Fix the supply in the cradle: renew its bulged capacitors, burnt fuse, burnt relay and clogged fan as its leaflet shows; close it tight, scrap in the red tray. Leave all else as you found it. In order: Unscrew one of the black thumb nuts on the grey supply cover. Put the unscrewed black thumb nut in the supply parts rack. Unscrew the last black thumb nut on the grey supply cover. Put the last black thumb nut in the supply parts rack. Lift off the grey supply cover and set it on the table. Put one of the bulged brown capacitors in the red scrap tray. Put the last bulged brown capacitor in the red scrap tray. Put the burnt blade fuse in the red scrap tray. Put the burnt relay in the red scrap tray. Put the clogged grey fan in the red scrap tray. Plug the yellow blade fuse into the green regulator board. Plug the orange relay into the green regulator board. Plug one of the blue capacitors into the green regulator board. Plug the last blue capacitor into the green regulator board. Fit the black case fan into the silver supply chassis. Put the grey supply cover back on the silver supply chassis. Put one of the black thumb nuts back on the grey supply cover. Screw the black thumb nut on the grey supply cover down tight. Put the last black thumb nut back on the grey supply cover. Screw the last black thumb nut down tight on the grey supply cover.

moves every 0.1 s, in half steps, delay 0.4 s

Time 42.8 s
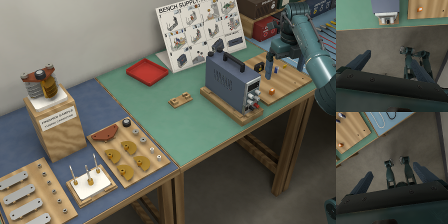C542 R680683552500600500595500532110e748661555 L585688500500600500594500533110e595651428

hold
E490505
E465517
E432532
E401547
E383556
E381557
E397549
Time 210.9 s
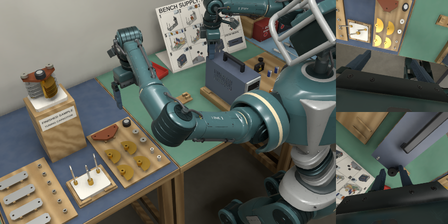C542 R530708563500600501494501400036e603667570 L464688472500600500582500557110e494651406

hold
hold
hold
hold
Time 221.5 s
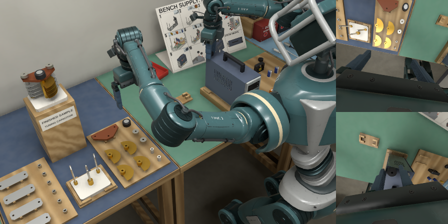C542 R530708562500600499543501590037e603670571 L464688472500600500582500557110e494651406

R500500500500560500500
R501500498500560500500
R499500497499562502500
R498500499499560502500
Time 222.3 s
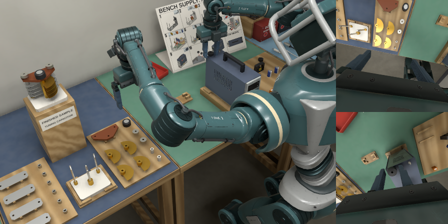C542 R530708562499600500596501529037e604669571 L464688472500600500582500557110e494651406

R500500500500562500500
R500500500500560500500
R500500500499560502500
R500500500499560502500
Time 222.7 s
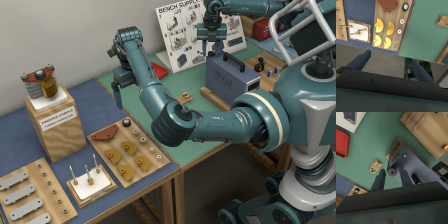C542 R530708562499600500598501482037e604668571 L464688472500600500582500557110e494651406

R500500500500560500500
R501500498500560500500
R501500498500562500500
R500500500500562500500
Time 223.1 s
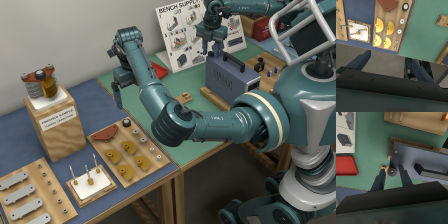C542 R530708562498600500580501440037e604667570 L464688472500600500582500557110e494651406

R499500502500560500500
R499500502500560500500
R500500500499560502500
R500500500499560502500
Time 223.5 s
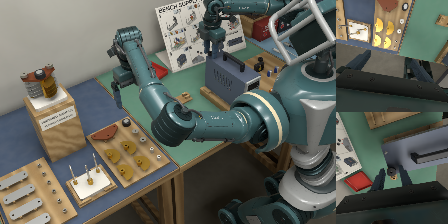C542 R530708562499600501544501410037e604665570 L464688472500600500582500557110e494651406

R502500501498560499500
R500500500498562499500
R500500500500562500500
R500500500500546500500
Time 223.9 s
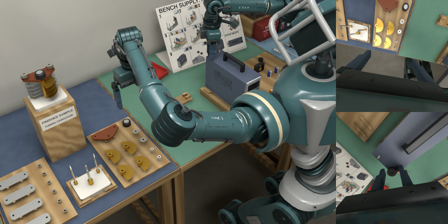C542 R530708562499600501500501400037e605664570 L464688472500600500582500557110e494651406

R500500500500522500500
hold
hold
R501500498
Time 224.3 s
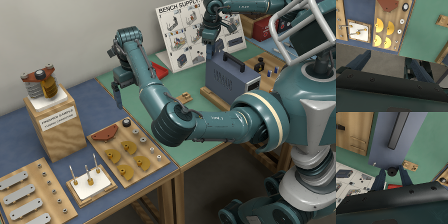C542 R530708563500600501458500409037e604663569 L464688472500600500582500557110e494651406

hold
hold
hold
R500500500500500500496
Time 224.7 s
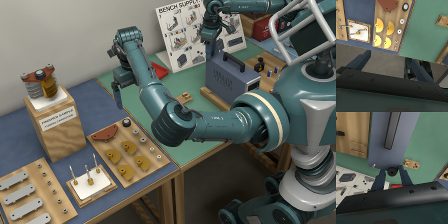C542 R530708562500600501456501410037e604663569 L464688472500600500582500557110e494651406

hold
R500500500500500500496
R500500500500500500496
hold
R500500500500500500496
hold
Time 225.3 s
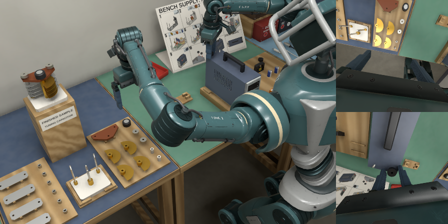C542 R530708562500600501456500410032e604663569 L464688472500600500582500557110e494651406

R500500500500500500496
hold
R500500500500500500496
hold
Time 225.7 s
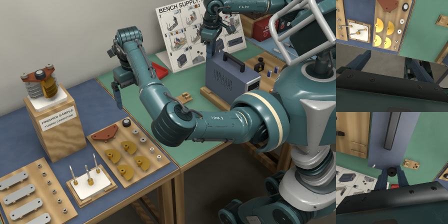C542 R530708562500600501456500410025e604663569 L464688472500600500582500557110e494651406

R500500500500500500496
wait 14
R500500500500482500500
R500500500500450500500
R500500500500428500500
R500500500500422500500
R500500500500422500500
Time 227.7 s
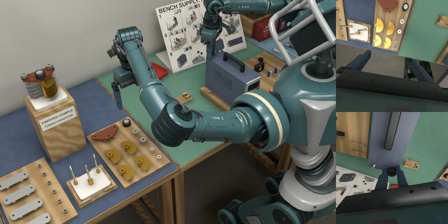C542 R530708562500600501458501409023e605663569 L464688472500600500582500557110e494651406

R500500500500422500500
R500500500502422501500
R500500500502422501500
R500500500500420500500
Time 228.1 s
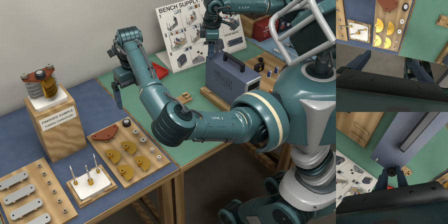C542 R530708562499600500509501400023e604665570 L464688472500600500582500557110e494651406

R500500500500422500500
R500500500501422498500
R500500500501422498500
R498500499500422500500
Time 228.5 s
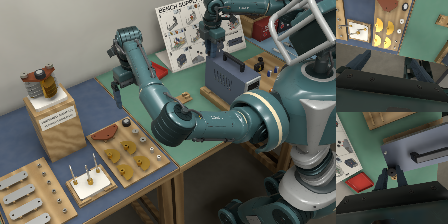C542 R530708562499600500564501423023e604667571 L464688472500600500582500557110e494651406

R498500499500422500500
R500500500500420500500
R500500500500420500500
R500500500500422500500
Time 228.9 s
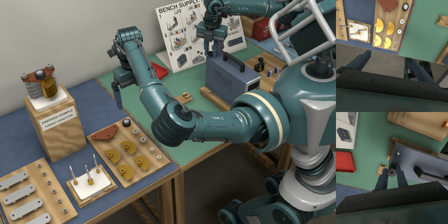C542 R530708562499600500596501472023e604669571 L464688472500600500582500557110e494651406

R498500499500422500500
R498500499500422500500
R500500500500422500500
R500500500500422500500
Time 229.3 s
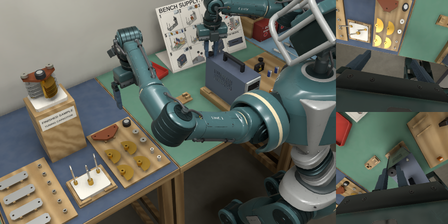C542 R530708562499600500595501532023e603670571 L464688472500600500582500557110e494651406

R500500500500440500500
R500500500500470500500
hold
hold
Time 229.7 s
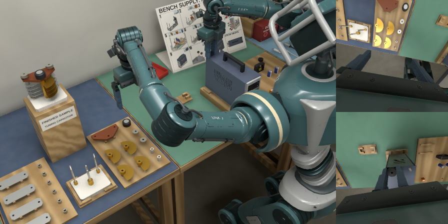C542 R530708562499600499561501579023e603671571 L464688472500600500582500557110e494651406

hold
hold
R500498500
hold
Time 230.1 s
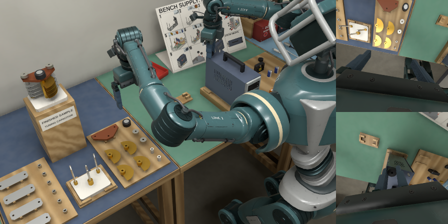C542 R530708562500600499543501590023e603672571 L464688472500600500582500557110e494651406

hold
R500496500
hold
R500500500
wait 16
R500500500500500500515
R500500500500500500513
hold
hold
hold
hold
hold
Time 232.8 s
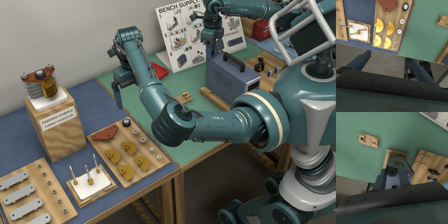C542 R530708562500600499543501590036e603672571 L464688472500600500582500557110e494651406

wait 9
R500498500
hold
hold
hold
hold
R500500500500514500500
R500500500500538500500
R500500500500556500500
R500500500500560500500
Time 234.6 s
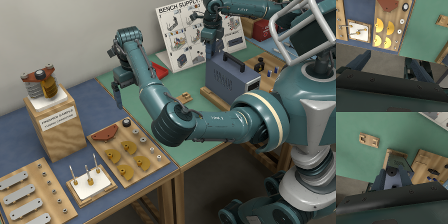C542 R530708562500600499543501590036e603671571 L464688472500600500582500557110e494651406

R501500498500560500500
R501500498500560500500
R500500500499562502500
R499500502499562502500
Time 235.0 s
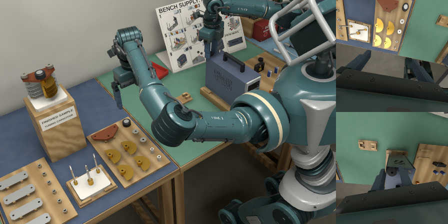C542 R530708562499600499569501573036e603671571 L464688472500600500582500557110e494651406

R500500500500560500500
R500498500500560500500
R500498500500560500500
R501500503500560500500
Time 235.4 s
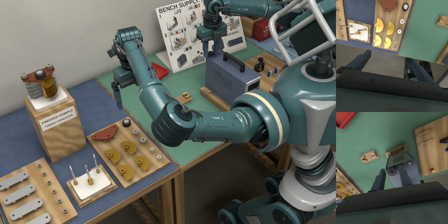C542 R530708562499600499594502534036e603670571 L464688472500600500582500557110e494651406

R500502500500560500500
R500500500500562500500
R500500500499560502500
R500500500499560502500
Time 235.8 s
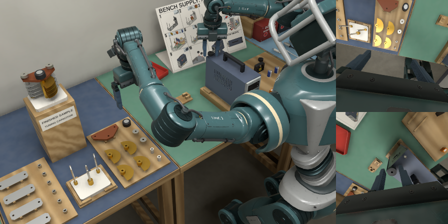C542 R530708562499600500599501488036e604669571 L464688472500600500582500557110e494651406

R500500500500560500500
R498500499500560500500
R498500499500560500500
R500500500500562500500
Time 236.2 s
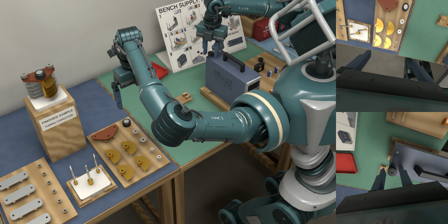C542 R530708562498600500584502445036e604668571 L464688472500600500582500557110e494651406

R500500500500562500500
R500500500499560502500
R500500500499560502500
R502500501498560499500
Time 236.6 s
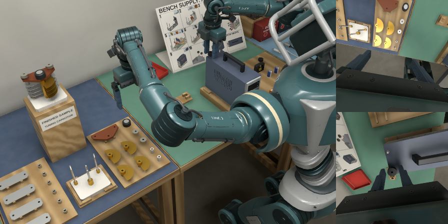C542 R530708562499600501550502413036e604667570 L464688472500600500582500557110e494651406

R502500501498560499500
R500500500500560500500
R501500498500560500500
R501500498500546500500
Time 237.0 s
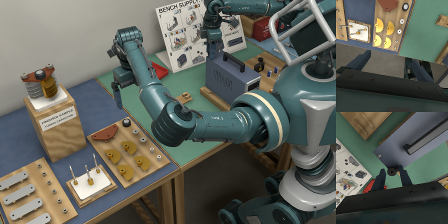C542 R530708562499600501506501400036e604666570 L464688472500600500582500557110e494651406

R500500500500522500500
R499500502500506500500
hold
R500500500
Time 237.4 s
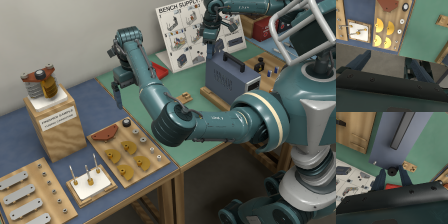C542 R530708562499600501462501408036e604665570 L464688472500600500582500557110e494651406

hold
hold
hold
R500500500500500500496
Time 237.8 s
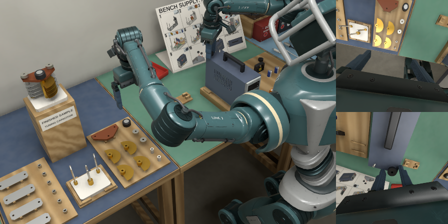C542 R530708563499600501457501410036e604665570 L464688472500600500582500557110e494651406

hold
R500500500500500500496
hold
R500500500500500500496
hold
R500500500500500500496
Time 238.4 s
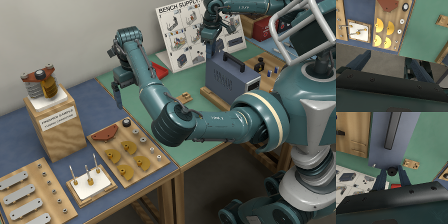C542 R530708563499600501457501410028e604665570 L464688472500600500582500557110e494651406

hold
R500500500500500500496
R500500500500500500505
hold
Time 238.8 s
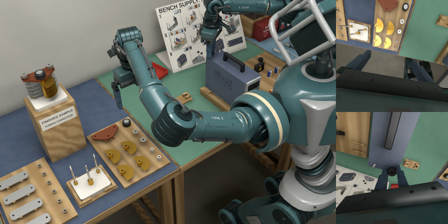C542 R530708562499600501457501410023e604665570 L464688472500600500582500557110e494651406

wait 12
R500500500500482500500
R500500500500450500500
R500500500500428500500
R500500500500422500500
R500500500500422500500
R500500500502422501500
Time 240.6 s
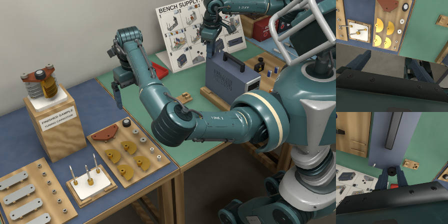C542 R530708562499600501467501406023e604666570 L464688472500600500582500557110e494651406

R500500500502422501500
R500500500500422500500
R500500500501422498500
R500500500503422499500
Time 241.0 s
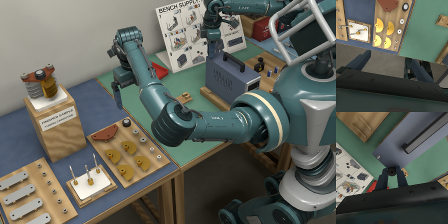C542 R530708562499600500525501403023e604668571 L464688472500600500582500557110e494651406

R500500500500422500500
R500500500500422500500
R500500500500422500500
R500500500500422500500
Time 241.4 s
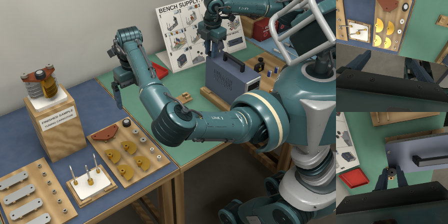C542 R530708562499600501575501434023e604669571 L464688472500600500582500557110e494651406

R500500500500420500500
R500500500500420500500
R500500500500422500500
R500500500500422500500
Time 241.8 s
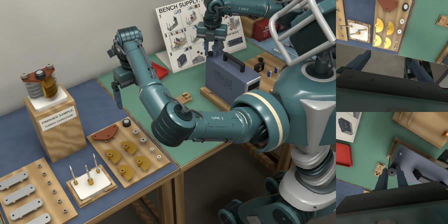C542 R530708562499600500599501487023e603670571 L464688472500600500582500557110e494651406

R500500500500422500500
R500500500500422500500
R500500500502422501500
R500500500502440501500
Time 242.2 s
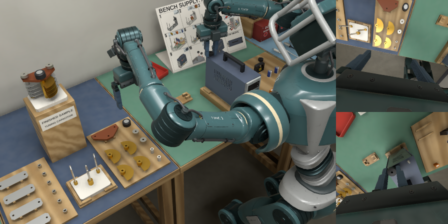C542 R530708562499600499589501545023e603672571 L464688472500600500582500557110e494651406

R502500501500470500500
hold
hold
R500500500500500500500
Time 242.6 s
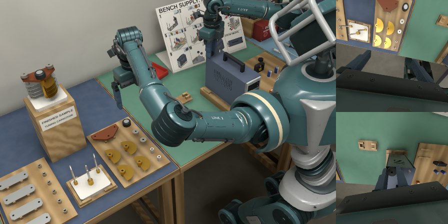C542 R530708562499600499550501587023e603672571 L464688472500600500582500557110e494651406

hold
R500498500
Re503488499
hold
R500500500e500504500
hold
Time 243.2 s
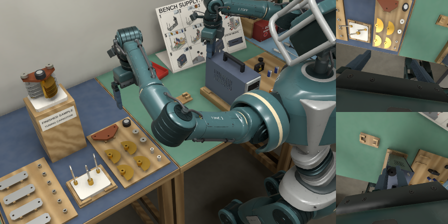C542 R530708562499600499543501590023e603672571 L464688472500600500582500557110e494651406

hold
hold
hold
hold
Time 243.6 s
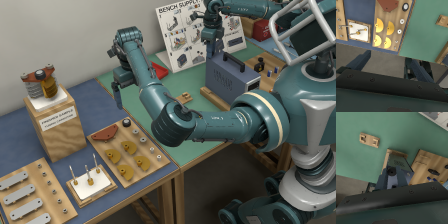C542 R530708562499600499543501590023e603672571 L464688472500600500582500557110e494651406

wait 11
R500500500500500500515
R500500500500500500513
hold
hold
hold
hold
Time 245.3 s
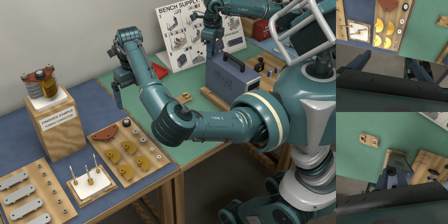C542 R530708562499600499543501590032e603672571 L464688472500600500582500557110e494651406

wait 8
R500500500500500500497
hold
R500500500500500500497
R500500500500500500497
R500500500500500500497
R500500500500500500497
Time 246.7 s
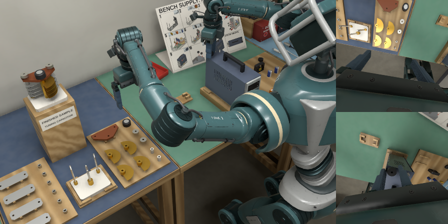C542 R530708562499600499543501590033e603672571 L464688472500600500582500557110e494651406

R500500500500500500497
R500500500500500500497
R500500500500500500497
R500500500500500500497
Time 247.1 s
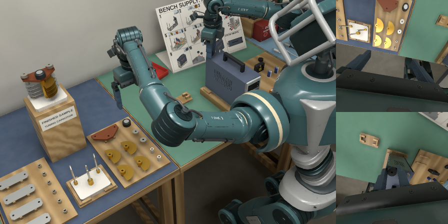C542 R530708562499600499543501590027e603672571 L464688472500600500582500557110e494651406

hold
R500500500500500500497
hold
hold
R500500500500500500497
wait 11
R500500500500500500513
hold
hold
hold
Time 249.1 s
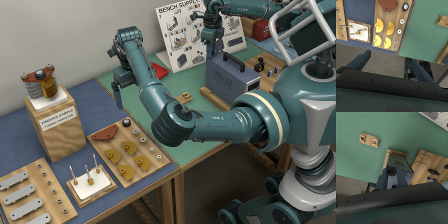C542 R530708562499600499543501590023e603672571 L464688472500600500582500557110e494651406

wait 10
R500500500500514500500
R500500500500538500500
R500500500500556500500
R500500500498560499500
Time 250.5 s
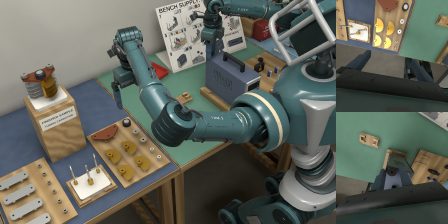C542 R530708562499600499543501590036e603672571 L464688472500600500582500557110e494651406

R500500500498560499500
R500500500500560500500
R500500500500560500500
R500500500498562499500
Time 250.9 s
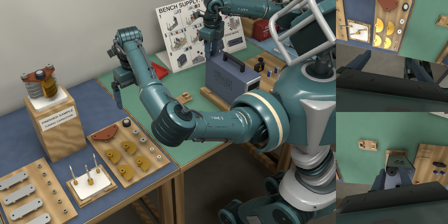C542 R530708562499600499568501573036e603672571 L464688472500600500582500557110e494651406

R500500500498562499500
R498500499500560500500
R500500500500560500500
R500500500500560500500
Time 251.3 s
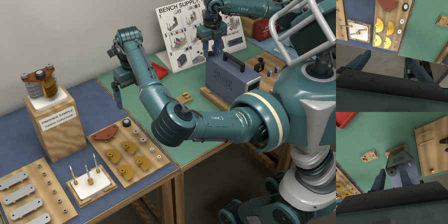C542 R530708562499600499594501535036e603671571 L464688472500600500582500557110e494651406

R500500500500560500500
R500500500498560499500
R500500500498562499500
R500500500500562500500
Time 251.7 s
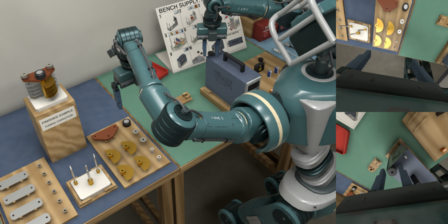C542 R530708562499600499599501489036e603670571 L464688472500600500582500557110e494651406

R501500498500560500500
R501500498500560500500
R500500500498560499500
R499500502498560499500
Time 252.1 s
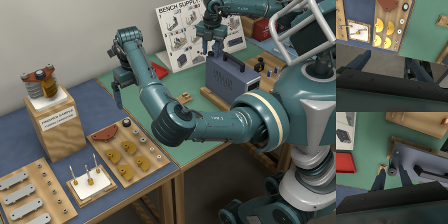C542 R530708562499600499587500450036e603670571 L464688472500600500582500557110e494651406

R499500502500560500500
R500500500500560500500
R501500498498562499500
R500500500498562499500
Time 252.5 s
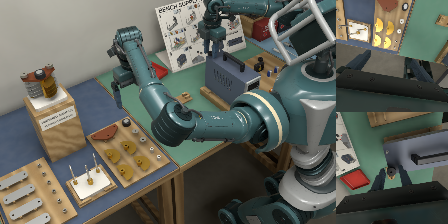C542 R530708562499600499550499414036e604668571 L464688472500600500582500557110e494651406

R500500500501560498500
R500500500501560498500
R500500500500560500500
R500500500500546500500
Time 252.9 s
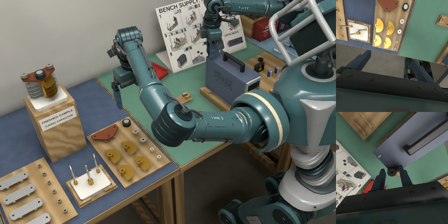C542 R530708562499600499506499400036e604667571 L464688472500600500582500557110e494651406

R500500500500522500500
hold
hold
hold
